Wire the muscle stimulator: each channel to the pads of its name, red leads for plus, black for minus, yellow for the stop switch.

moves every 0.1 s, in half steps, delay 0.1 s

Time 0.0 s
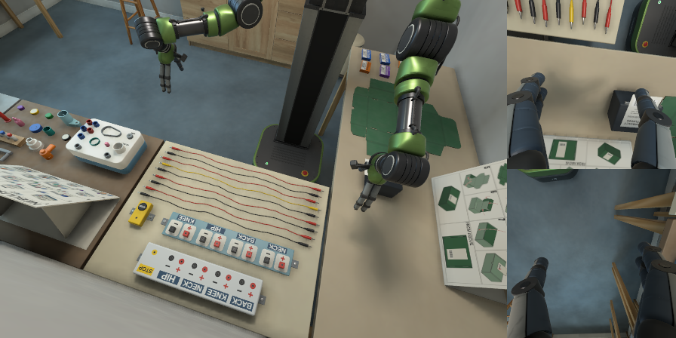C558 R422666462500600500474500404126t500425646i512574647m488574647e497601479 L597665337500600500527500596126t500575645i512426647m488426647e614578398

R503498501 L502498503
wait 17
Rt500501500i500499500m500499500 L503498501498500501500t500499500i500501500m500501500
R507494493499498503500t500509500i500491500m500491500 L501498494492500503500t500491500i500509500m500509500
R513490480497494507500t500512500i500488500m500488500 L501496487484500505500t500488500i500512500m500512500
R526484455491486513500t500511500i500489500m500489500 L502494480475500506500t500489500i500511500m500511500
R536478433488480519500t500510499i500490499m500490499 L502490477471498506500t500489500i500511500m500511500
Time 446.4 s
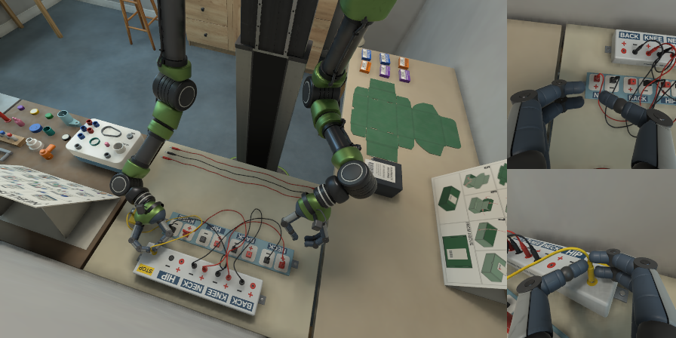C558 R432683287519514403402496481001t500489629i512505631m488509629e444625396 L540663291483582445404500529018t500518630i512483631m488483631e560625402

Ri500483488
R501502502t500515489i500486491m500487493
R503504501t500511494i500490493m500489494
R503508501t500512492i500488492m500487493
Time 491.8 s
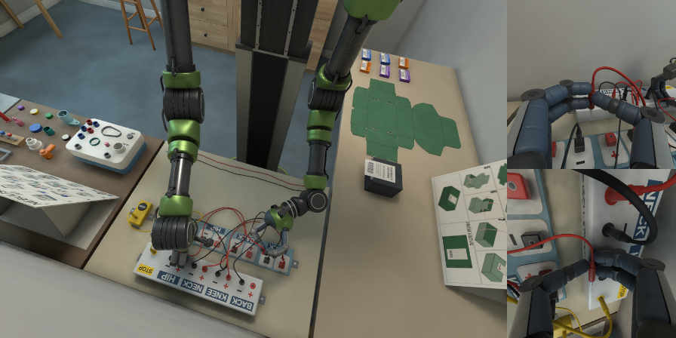C558 R455692287486594470483468407006t500488630i512511630m488512631e457617372 L514670284454498411411506546000t500508626i512492630m488491630e563625399

R499492503t500509495i500497498m500493497
R500482504t500512493i500494497m500490496
R499466503t500512493i500493496m500490495
R500456500t500508496i500496498m500493497 L499498503
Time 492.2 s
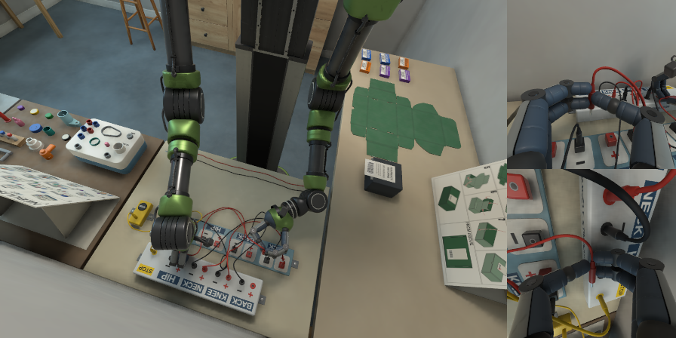C558 R455690287486594470483468407003t500490629i512510630m488511631e457617372 L515670284454498411411506546000t500508626i512492630m488491630e563625399

R500464500
hold
hold
hold
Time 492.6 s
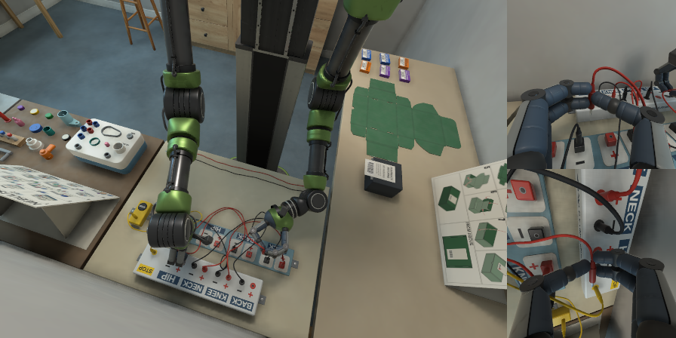C558 R455685286486594470484468407003t500491629i512510630m488511631e457617373 L514670284454498411411506546000t500508626i512492630m488491630e563625399

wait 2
R499494503496500498500
R499490503490500492500
R498484501482500486500
R498478501476502480500
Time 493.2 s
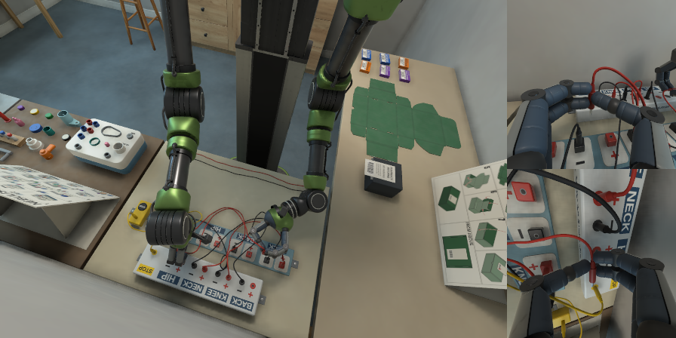C558 R455684286488594467483465408003t500491629i512510630m488511631e457618374 L514670284454498411411506546000t500508626i512492630m488491630e563625399

R497474502471502476500
R497470502466502472500
R497468502465502470500
R497470502466504469500
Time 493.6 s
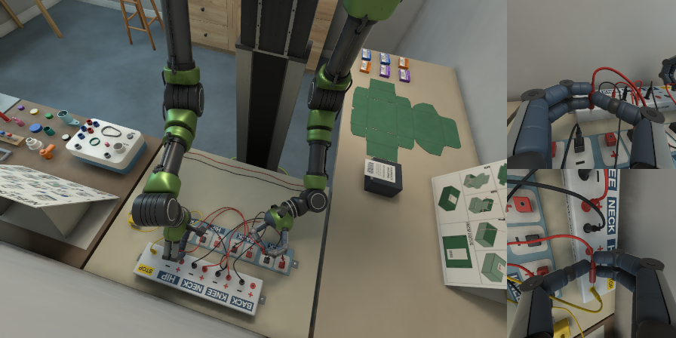C558 R455680286501587451476453415003t500491629i512510630m488511631e455621383 L514670284454498411411506546000t500508626i512492630m488491630e563625399

R498474501469504470500
R498482501473504468500
R500488500473504468500
R498490501473506465500
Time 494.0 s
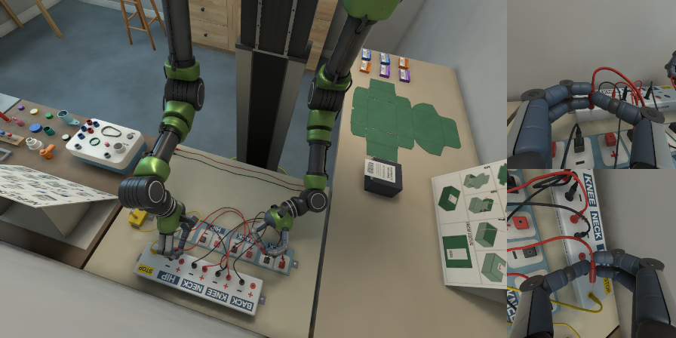C558 R455675285515575436464444425003t500491629i512510630m488511631e453624393 L514670284454498411411506546000t500508626i512492630m488491630e563625399

R500490500473508465500
R498492501473510465500
R500492500473512468500
R498492501473512468500
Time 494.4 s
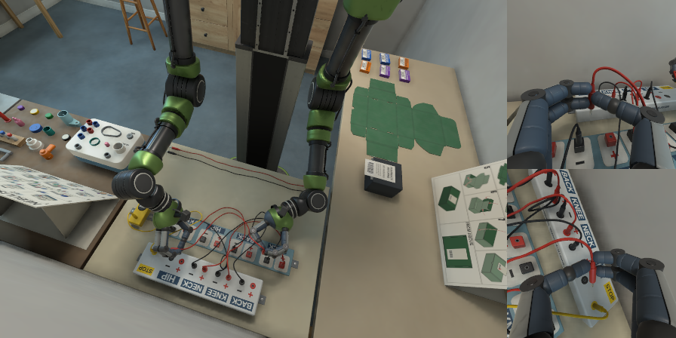C558 R455674285525560424449442437003t500491629i512510630m488511631e452625399 L514670284454498411411506546000t500508626i512492630m488491630e563625399

R499490498474514469500
R500492500475514468500
R499492498475516468500
R498492501475518468500
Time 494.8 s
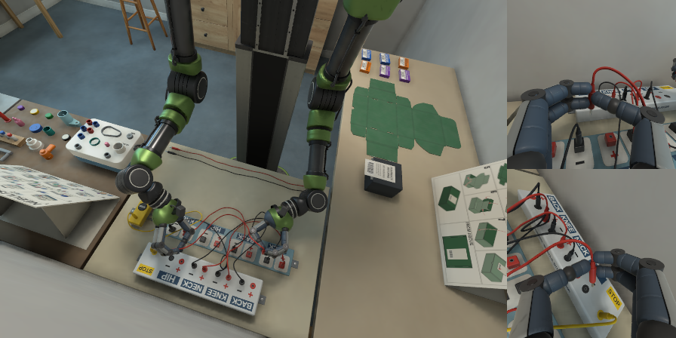C558 R455672284528545415436443449003t500491629i512510630m488511631e453626404 L514670284454498411411506546000t500508626i512492630m488491630e563625399

R497490499474520469500
R500492500474520469500
R500494500476522470500
R499496498479524471500
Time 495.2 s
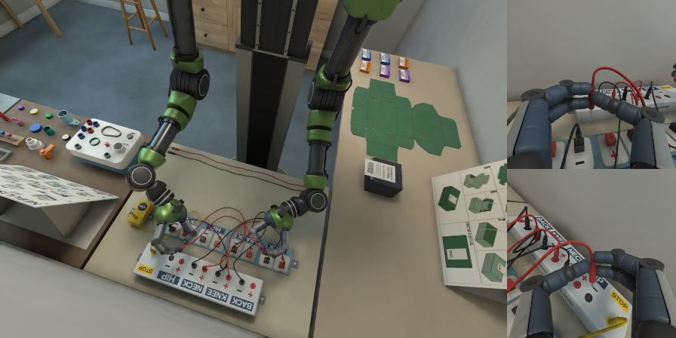C558 R455670284525526407421450465003t500491629i512510630m488511631e454626409 L514670284454498411411506546000t500508626i512492630m488491630e563625399

R501498497480526472500
R501502494482526471500
R501504494483528473500
R500504493485530472500
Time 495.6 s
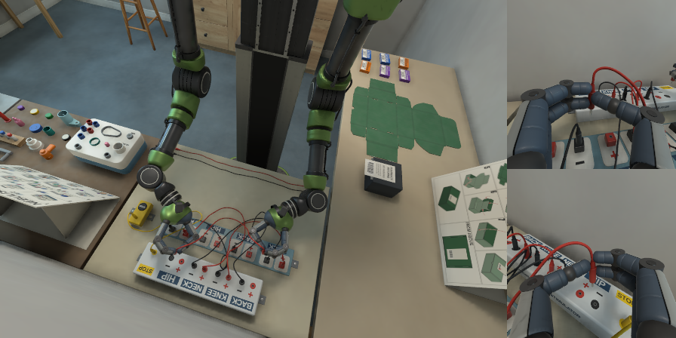C558 R454670282512510401408464485003t500491629i512510630m488511631e455626411 L514670284454498411411506546000t500508626i512492630m488491630e563625399

R501506494486532474500
R501508494490534476500
R501510494492534476500
R500512493496534479500
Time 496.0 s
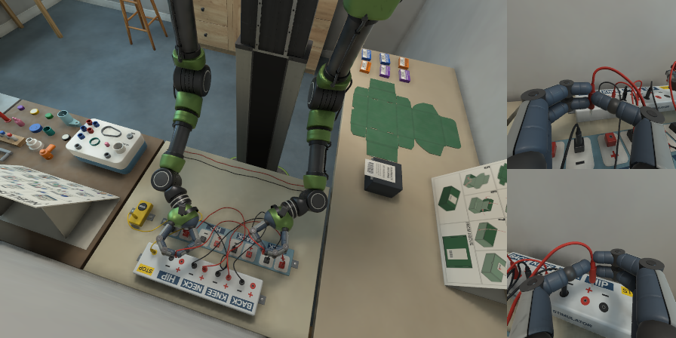C558 R454671281494501400403478506003t500491629i512510630m488511631e455626412 L514670284454498411411506546000t500508626i512492630m488491630e563625399

R500522493502534480500
R501532494505530482500
R501536497509522487500
R500530500509514492500
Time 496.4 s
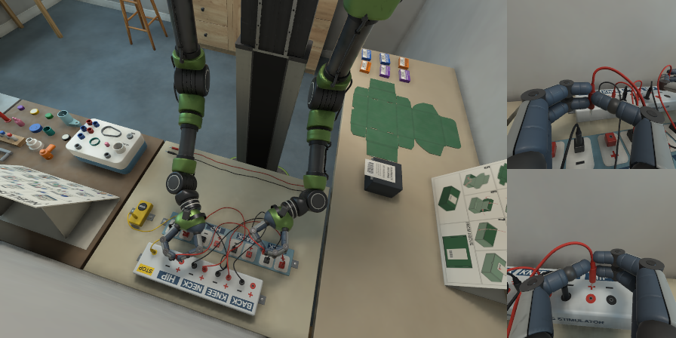C558 R453674280477503403403488523003t500491629i512510630m488511631e455626412 L514670284454498411411506546000t500508626i512492630m488491630e563625399

R500518500
hold
hold
hold
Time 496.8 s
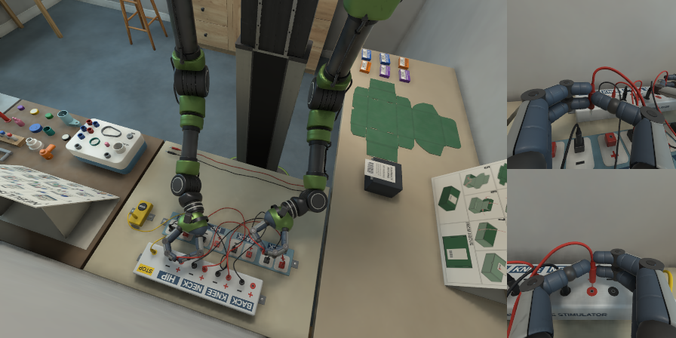C558 R453679279471508405405490528003t500491629i512510630m488511631e455626410 L514670284454498411411506546000t500508626i512492630m488491630e563625399

R503502505503500501500
R505506508506500499500
R504508507
R501508502
R498508497
